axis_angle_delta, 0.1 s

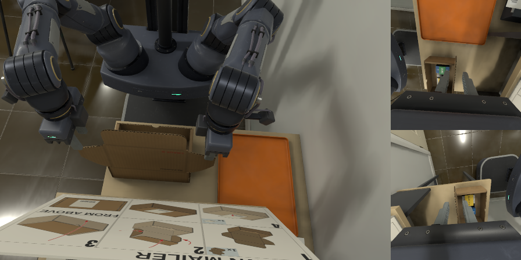R 561 -133 237, 0 8 -100, -100 4 1, 31. L 564 165 236, 0 -9 -100, 100 0 0, 30. Base. Camera 896 111 890, -50 3 -87, -5 100 6

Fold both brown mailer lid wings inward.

right position: 0.2 0.2 -0.1; rotation: 0.13 -0.03 0.99 2.0
left position: 0.0 0.0 0.0
base: 0.0 0.0 0.0
